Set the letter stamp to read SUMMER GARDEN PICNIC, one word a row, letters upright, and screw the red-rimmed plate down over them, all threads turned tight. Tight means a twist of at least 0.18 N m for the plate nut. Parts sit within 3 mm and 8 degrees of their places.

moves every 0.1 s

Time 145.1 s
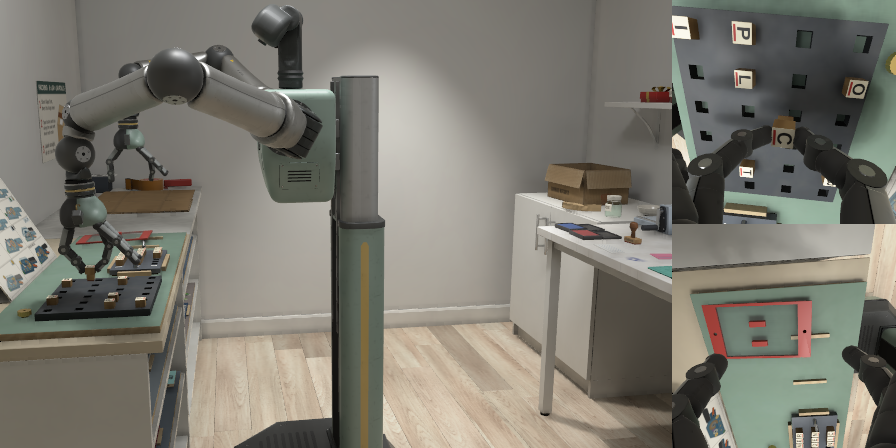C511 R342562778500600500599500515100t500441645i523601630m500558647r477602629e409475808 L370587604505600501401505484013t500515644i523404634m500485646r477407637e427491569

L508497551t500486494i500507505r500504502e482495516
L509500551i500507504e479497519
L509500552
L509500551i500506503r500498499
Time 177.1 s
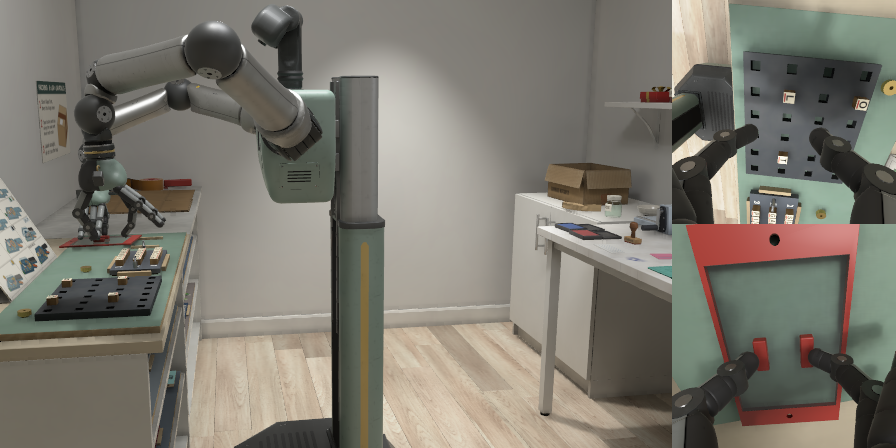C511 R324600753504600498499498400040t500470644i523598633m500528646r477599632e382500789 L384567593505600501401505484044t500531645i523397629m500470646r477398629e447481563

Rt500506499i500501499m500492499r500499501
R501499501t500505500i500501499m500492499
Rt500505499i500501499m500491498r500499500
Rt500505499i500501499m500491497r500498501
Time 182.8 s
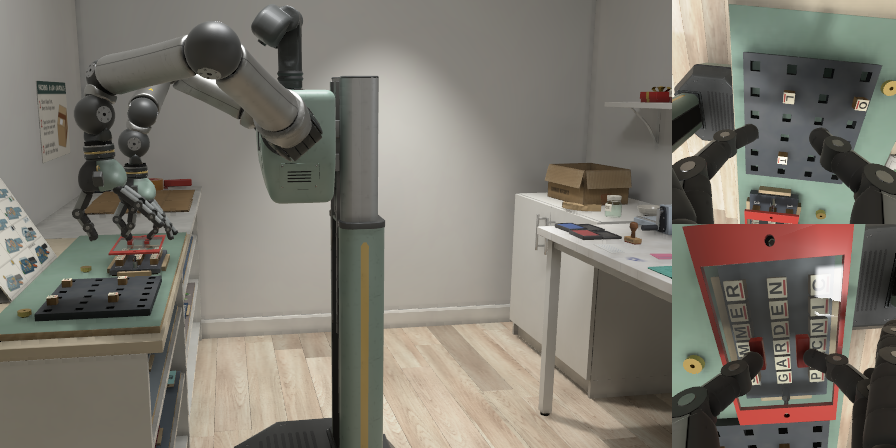C511 R374588684501600500599499515034t500473644i523586642m500524646r477579644e380481750 L384567593505600501401505484044t500531645i523397629m500470646r477398629e446481564

R501500501
R502502501
R502503501
R501502501
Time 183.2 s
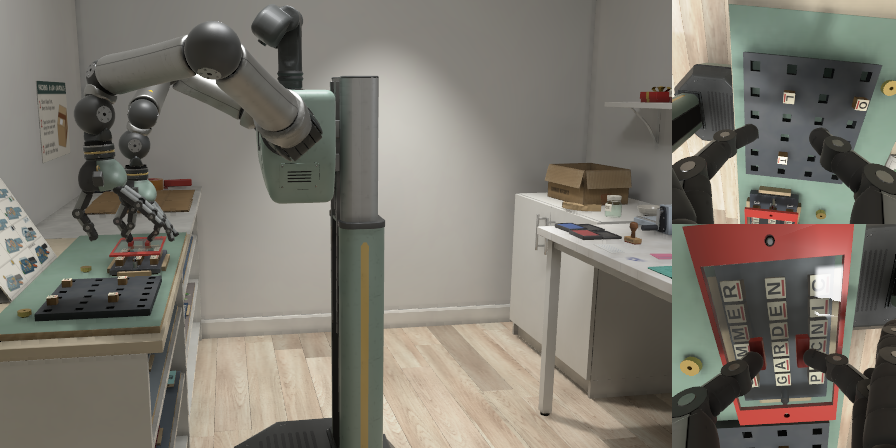C511 R374589684501600500599499515034t500473644i523586642m500524646r477579644e380482750 L384567593505600501401505484044t500531645i523397629m500470646r477398629e446481564

R500502501
R501502501
R501503502
R501503502
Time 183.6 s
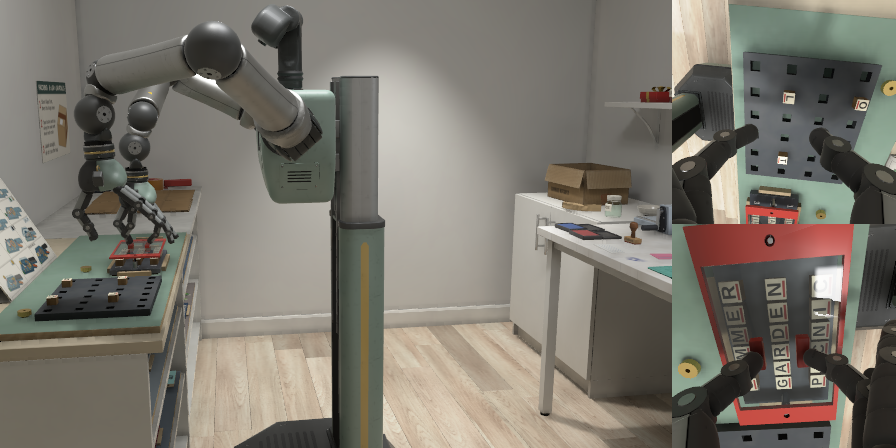C511 R374591684501600500599499515034t500473644i523586642m500524646r477579644e379483750 L384567593505600501401505484044t500531645i523397629m500470646r477398629e446481564

R501504501
R501504501e500500495
R501503501e500500495
R501502501
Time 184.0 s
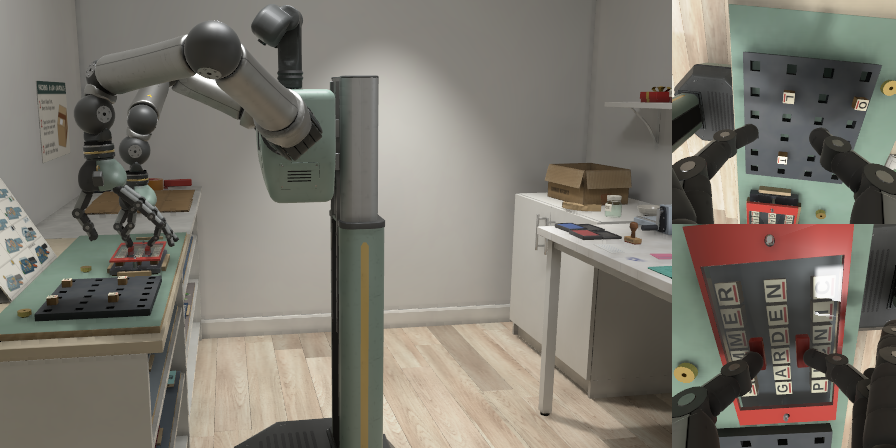C511 R374593684501600500599499515034t500473644i523586642m500524646r477579644e379483749 L384567593505600501401505484044t500531645i523397629m500470646r477398629e446480563

R501501501
hold
R501499501
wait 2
Rt500520493i500504497m500471487r500501500
Rt500510497i500508494m500485495r500511495
R501498501t500498500i500514489m500501500r500515492
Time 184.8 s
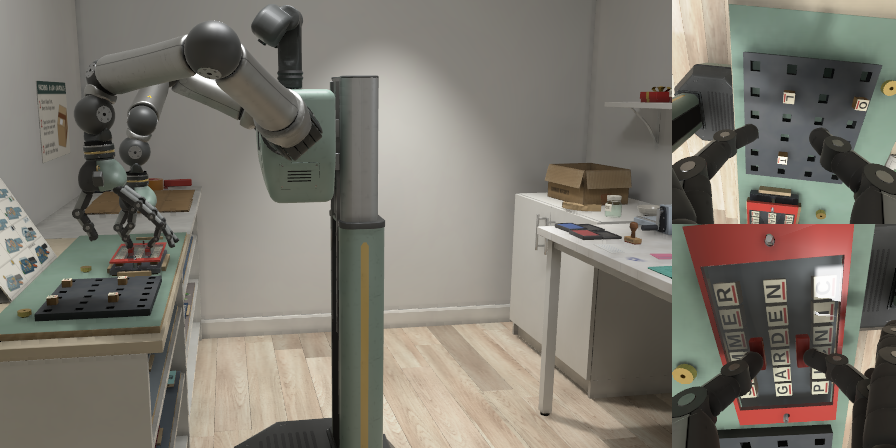C511 R374593684501600500599499515034t500473644i523587641m500524646r477581643e379483749 L384567593505600501401505484044t500531645i523397629m500470646r477398629e446480563

Rt500494501i500513490m500508501r500517489
Rt500493501m500509501r500513491
Rr500511492
Rt500497500i500504497m500503500
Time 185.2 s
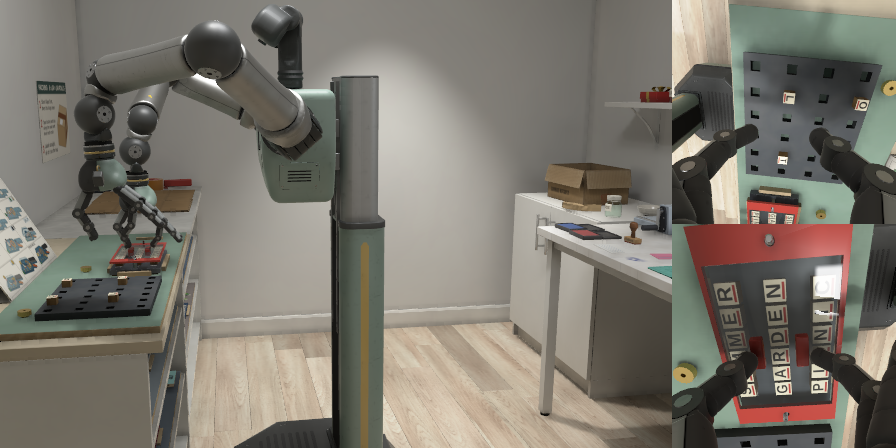C511 R374593684501600500599499515047t500467645i523596635m500532647r477600632e379483749 L384567593505600501401505484044t500531645i523397629m500470646r477398629e446480563

hold
Ri500504497
Ri500504496r500502498
Ri500504496
R501498501
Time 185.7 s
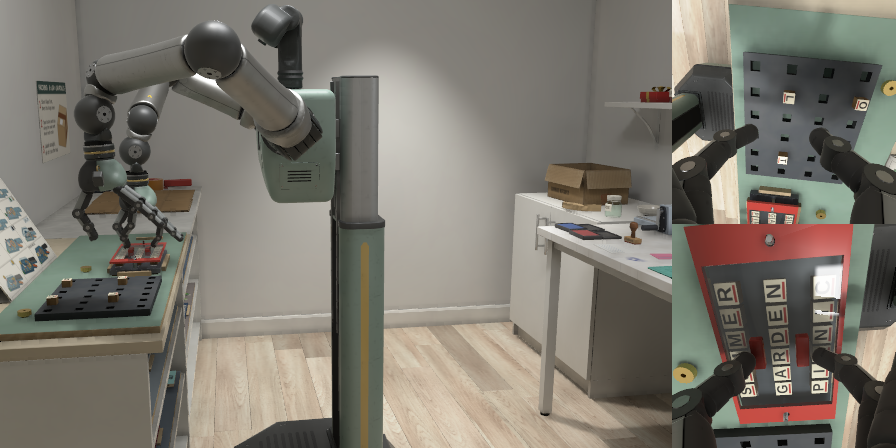C511 R374593684501600500599499515048t500466645i523599633m500532647r477601631e379483749 L384567593505600501401505484044t500531645i523397629m500470646r477398629e446480563

R500495500i500502498
R497489499
R494488497500495501500
R490490494500488500500i500505496
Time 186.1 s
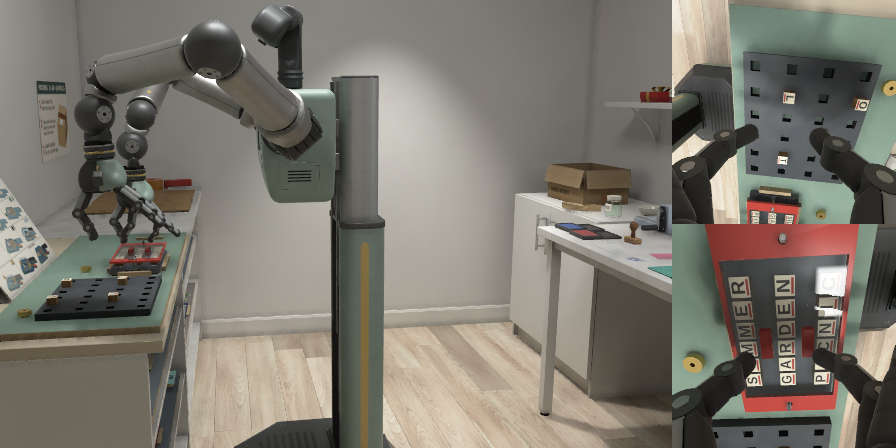C511 R372589683500600500598500521048t500466645i523597634m500532647r477601631e380481749 L384567593505600501401505484044t500531645i523397629m500470646r477398629e446480563

R487494492500483500500
R485497492500482500500
R485499492500481500500
R486499492500482500500i500502498
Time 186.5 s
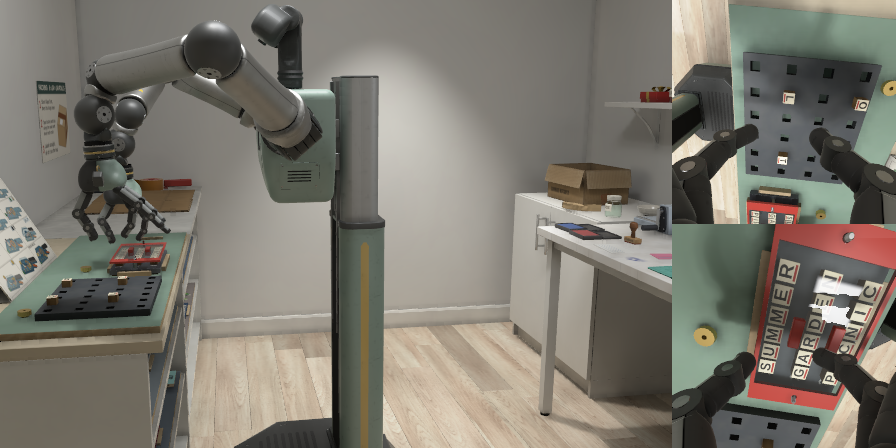C511 R365588679501600500588499547048t500466645i523601631m500532647r477601631e381480744 L384567593505600501401505484044t500531645i523397629m500470646r477398629e446480563

R486499492500482501500
R485499492500482501500
R485499491500481500500i500503498
R485499492500482500500e504498484
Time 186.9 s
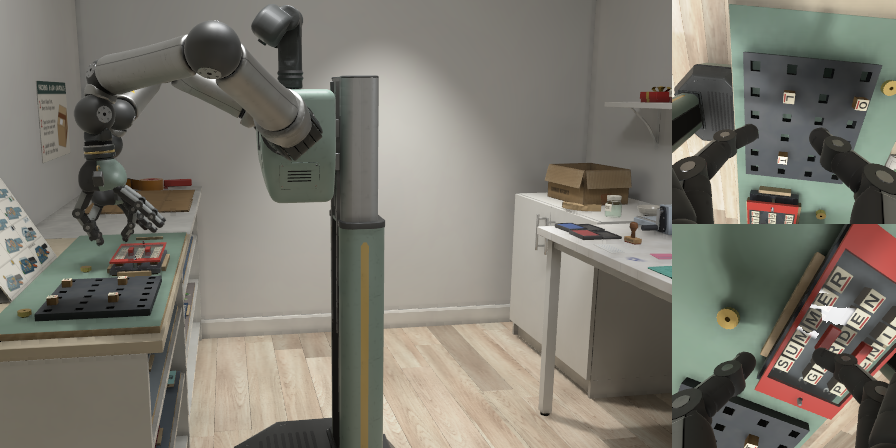C511 R358588675500600501572499569048t500466645i523601630m500532647r477601631e382480738 L384567593505600501401505484044t500531645i523397629m500470646r477398629e446480563

R485499492499482500500i500502498
R486499492499482500500
R486500492500482500500
R486500492500482501500
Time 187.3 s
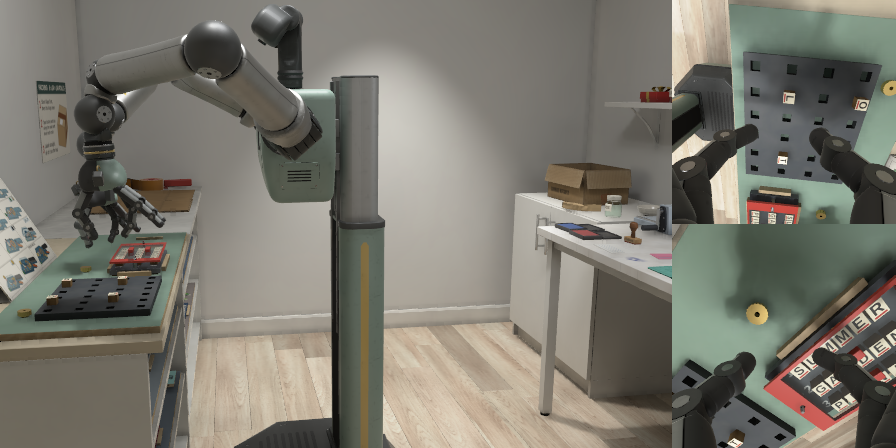C511 R351588671500600501551499586048t500466645i523603629m500532647r477601631e383480732 L384567593505600501401505484044t500531645i523397629m500470646r477398629e446480563

R486501492499482501500
R486503492499482500500e499510487
R486505493500482500500e497516487
R487508493500481500500e496518488
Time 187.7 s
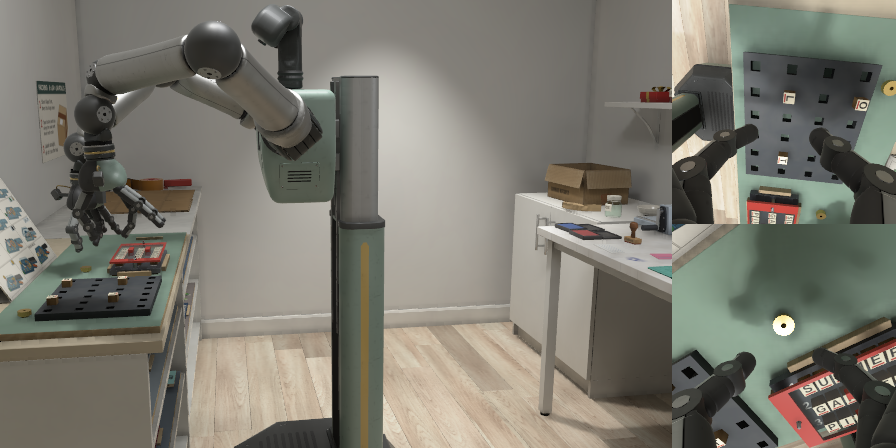C511 R345590667500600500525500597048t500466645i523603629m500532647r477601631e383483727 L384568593505600501401505484044t500531645i523397629m500470646r477398629e446480563

R490512494500484500500e495519490
R493516496500489500500e494522492
R496517498500494501500e494522495
R499515500e495518497
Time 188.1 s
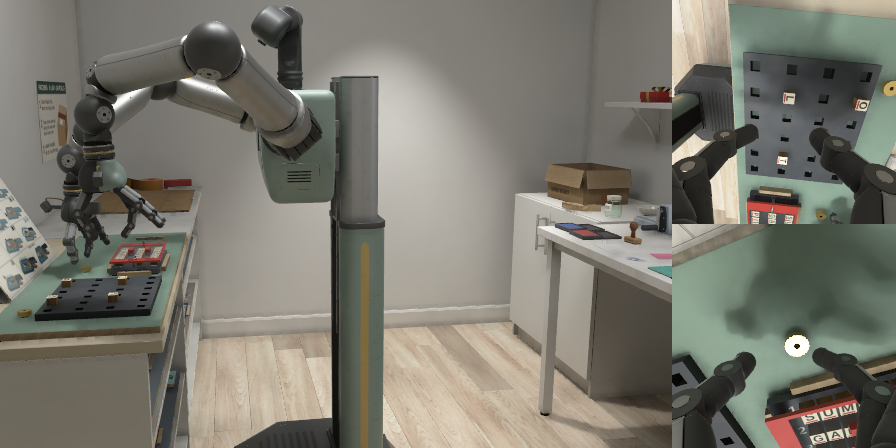C511 R342597665500600500511500599048t500466645i523603629m500532647r477601631e381491724 L384568593505600501401505484044t500531645i523397629m500470646r477398629e446481564

R501510501
hold
R501500501
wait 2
R501499502t500504500m500496500r500502498
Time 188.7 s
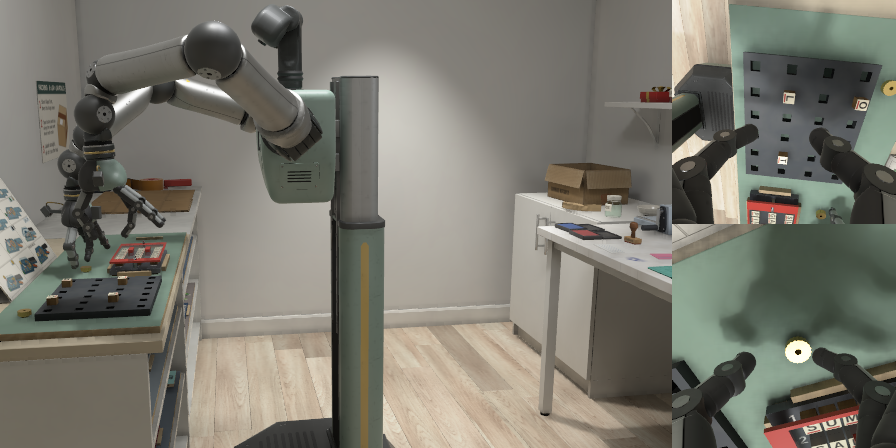C511 R342599665500600500511500599048t500466645i523603629m500532647r477601631e380494724 L384567593505600501401505484044t500531645i523397629m500470646r477398629e446481564

R502500504t500505500m500495500
R502500505t500505500m500495500
R502500505t500502500r500502498
R503500505t500507499i500497503m500490498r500500499
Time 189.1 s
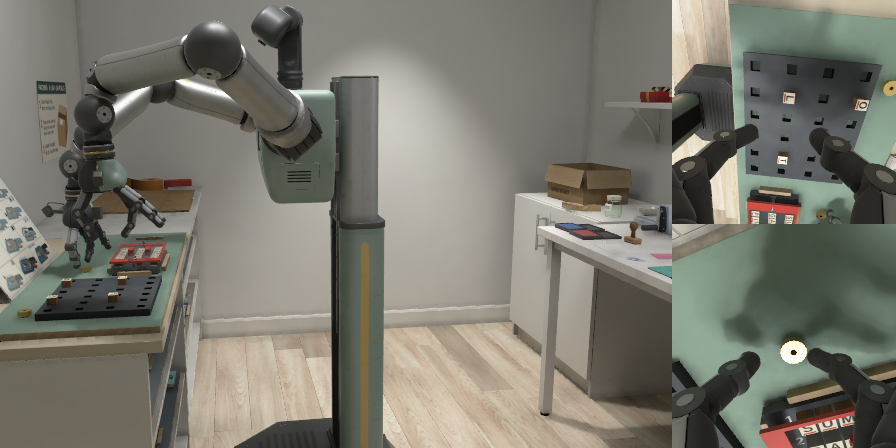C511 R342599666500600500511500599040t500470645i523603629m500528647r477600631e380493725 L384567593505600501401505484044t500531645i523397629m500470646r477398629e446481564

R503501505t500501500i500499500m500499500r500502498
R503500505t500506499i500498502m500492498r500502498
R503500505t500499500i500500499m500503501r500504496
R502501504t500499500i500503497
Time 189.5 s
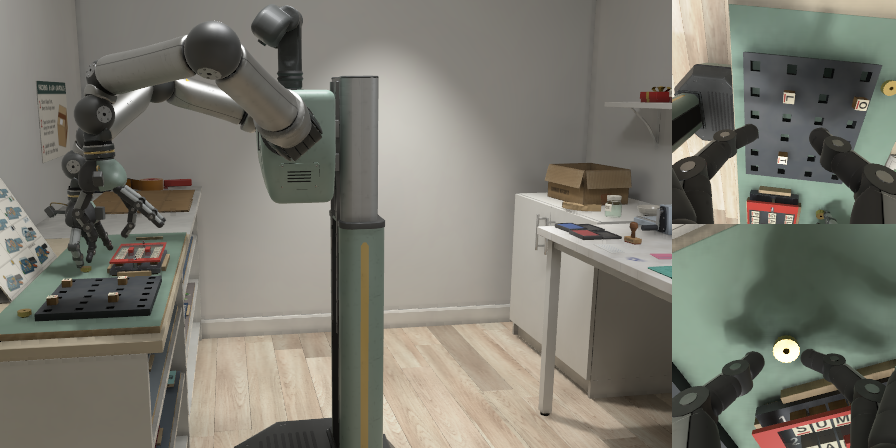C511 R343600668500600500511500599030t500474644i523600632m500522646r477599633e379493727 L384567593505600501401505484044t500531645i523397629m500470646r477398629e446481564

R501504503
R501505502
R501505501
R501504501r500504496
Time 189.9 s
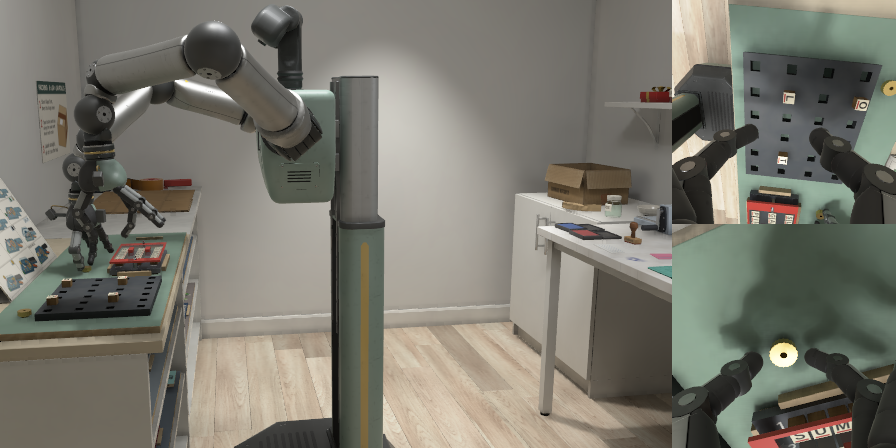C511 R343602668500600500511500599035t500473645i523600632m500526647r477598633e379494727 L384567593505600501401505484044t500531645i523397629m500470646r477398629e446481564

R501504501i500504496
R501504501
R501503501
R501502501r500504496
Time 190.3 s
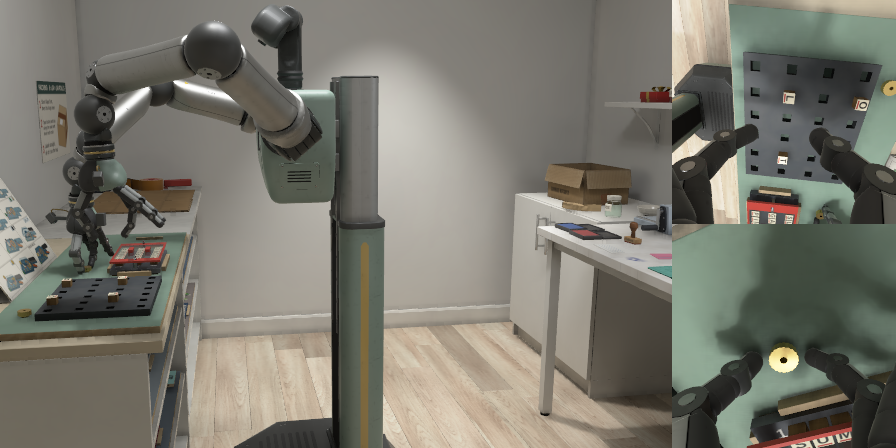C511 R343604668500600500511500599035t500472645i523600632m500526647r477598633e378496726 L384567593505600501401505484044t500531645i523397629m500470646r477398629e446481564

hold
hold
R501499501
Rr500504496
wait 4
Rt500503500i500503498m500496500r500505495
Rt500504500m500495500
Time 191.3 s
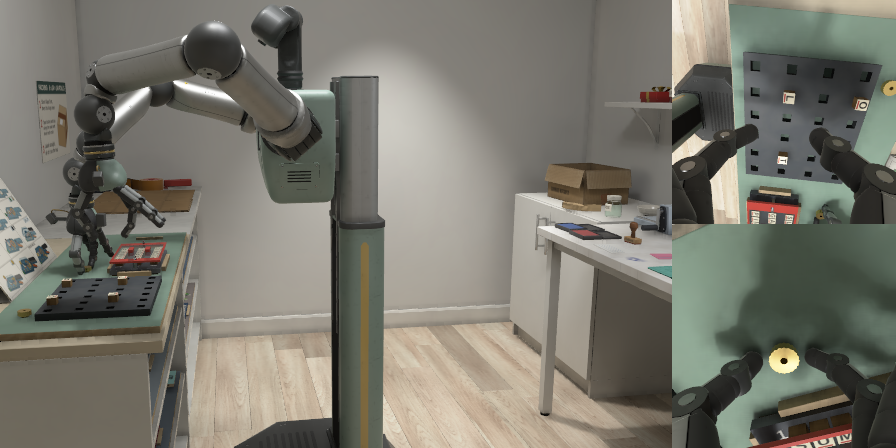C511 R343604668500600500511500599035t500473645i523600631m500525647r477597634e378496726 L384567593505600501401505484044t500531645i523397629m500470646r477398629e446481564

Rt500504500m500495500
Rt500504500m500495500
Rt500504500m500495500
Rt500504501m500495500
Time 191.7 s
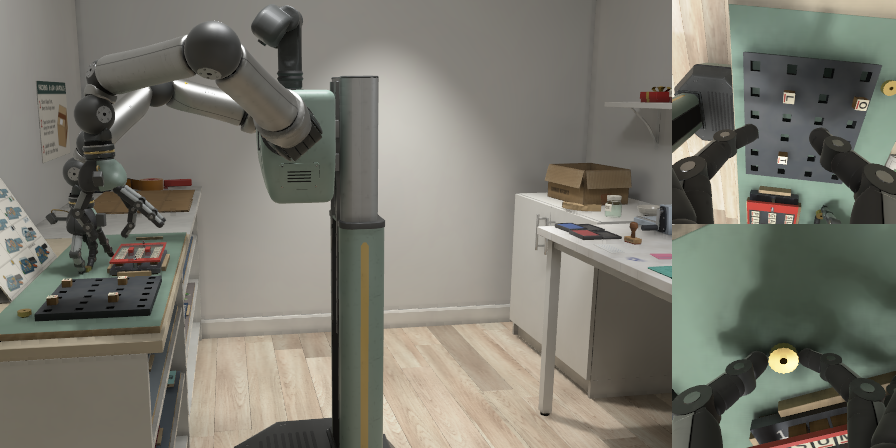C511 R343604668500600500511500599025t500477645i523602629m500520647r477598633e378496726 L384567593505600501401505484044t500531645i523397629m500470646r477398629e446481564

Rt500504501m500494500
Rt500502499i500499501m500494498
Rt500508497i500495504m500486494r500502498
Rt500513494i500494505m500478490r500499501
